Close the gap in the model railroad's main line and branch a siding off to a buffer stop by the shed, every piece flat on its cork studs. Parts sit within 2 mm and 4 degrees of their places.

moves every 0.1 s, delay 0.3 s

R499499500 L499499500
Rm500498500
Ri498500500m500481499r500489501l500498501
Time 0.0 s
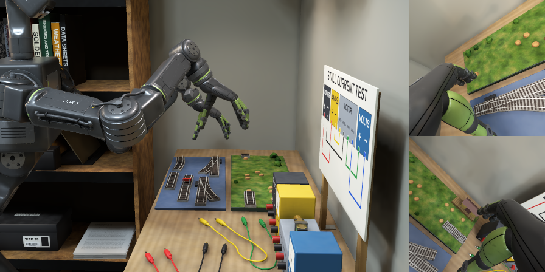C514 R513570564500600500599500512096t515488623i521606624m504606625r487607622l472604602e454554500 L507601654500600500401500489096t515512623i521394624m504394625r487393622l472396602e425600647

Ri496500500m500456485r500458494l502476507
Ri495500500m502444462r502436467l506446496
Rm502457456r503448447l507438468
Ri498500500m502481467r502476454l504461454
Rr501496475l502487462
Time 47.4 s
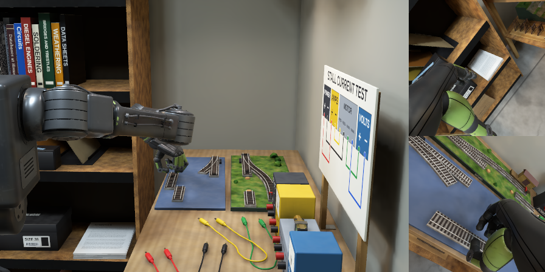C514 R473620606500600500600500495007t518532606i518563608m507544574r490540566l478539559e481566538 L360602580499600499456499410096t515512623i521394624m504394625r488393622l472396602e300602527

R498503500t499496500
R499503500
R499503500
R499506499
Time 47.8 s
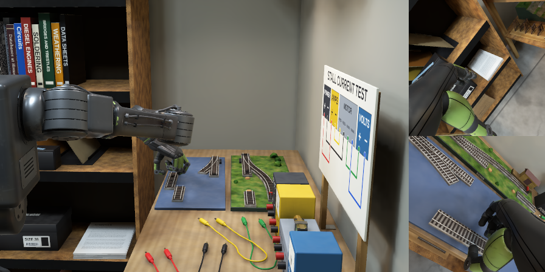C514 R473622606500600500600500496023t517520607i516574608m507544574r490540566l478539559e480566538 L360602580499600499456499410096t515512623i521394624m504394625r488393622l472396602e300602527

R499508499
R499508499
R499506499
R499504499
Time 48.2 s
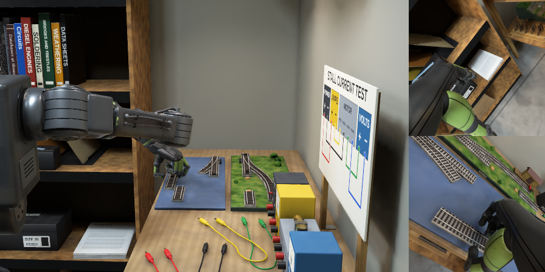C514 R473625607500600500600500496024t516520607i516574608m507544574r490540566l478539559e480568538 L360602580499600499456499410096t515512623i521394624m504394625r488393622l472396602e300602527

R499502499
hold
hold
Rt501506499i501495500
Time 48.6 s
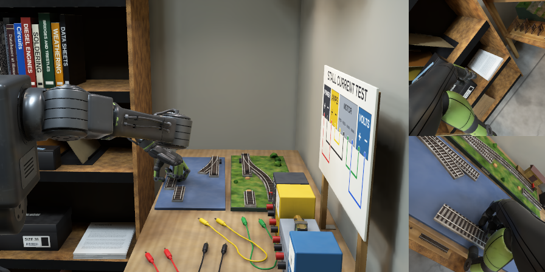C514 R473628607500600500600500496024t516520607i516574608m507544574r490540566l478539559e479569538 L360602580499600499456499410096t515512623i521394624m504394625r488393622l472396602e300602527

hold
hold
Rt500502500i500495500
Rt500498500i500499500
Rt499500499i500497498m500500498r500500498l501500499
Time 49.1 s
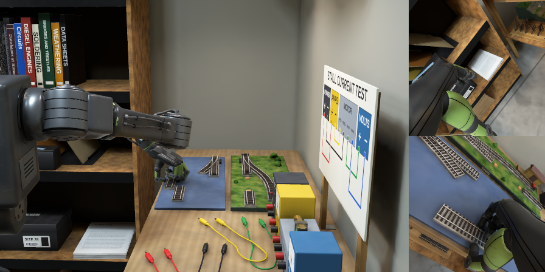C514 R473628607500600500600500496017t517525606i517569608m507544574r490540566l478539559e479569538 L360602580499600499456499410096t515512623i521394624m504394625r488393622l472396602e300602527

R499498499t500502499i501497498m500500497r500500497l501500497
R499495499t500505499i501495499m500500497
R500490499m500500497r500500497
R500487499m500500497r500500497l501500498
R501486498t501505499i501495499m500500497l501501498
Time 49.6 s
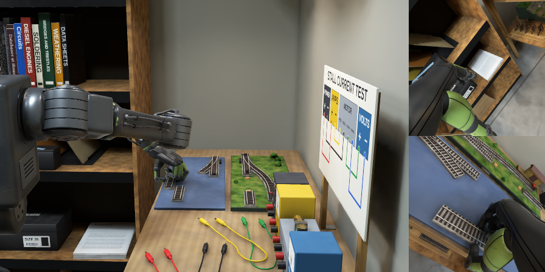C514 R473628607500600500600500496017t517524606i517568607m507544572r490540564l479539558e479569538 L360602580499600499456499410096t515512623i521394624m504394625r488393622l472396602e300602527

R509482496m500500497r500500497l500501498
R520478495m500500497l500500498
R536476492501501500500t500505498i500495498m500500497r500501497l500500498
R549476488
